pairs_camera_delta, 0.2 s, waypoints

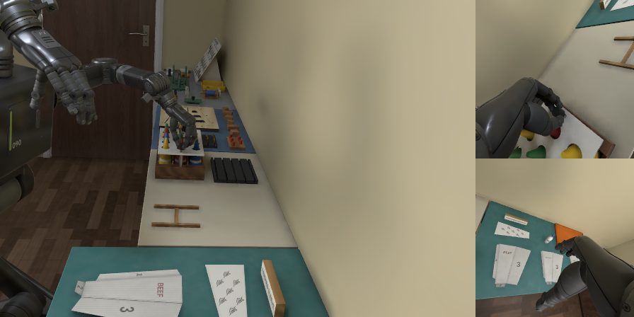R -314 -89 785, -10 92 38, 94 21 -26, 96, tips 15 -12 123, 21 106 124, 4 106 125, -13 107 122, -28 104 102. L -192 -51 1521, -5 93 36, -94 -17 30, 12, tips 15 -32 124, 24 -58 126, 6 -59 125, -10 -43 56, -22 -42 51. Base. Camera 680, 10 -92 -38

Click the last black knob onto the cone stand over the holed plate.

R: position x=+0 y=+0 z=+0 rotation rx=+0.1 ry=+0.0 rz=+0.1 | L: position x=-2 y=+1 z=+3 rotation rx=+0.0 ry=+0.0 rz=+0.1 grip=-12 thumb thumb_x=+2 thumb_y=-16 thumb_z=-5 index index_x=-2 index_y=+10 index_z=-3 middle middle_x=+0 middle_y=+7 middle_z=-3 ring ring_x=+0 ring_y=+0 ring_z=+0 little little_x=+0 little_y=+0 little_z=+0 | base forward=+0 left=+0 turn_left=+0.0
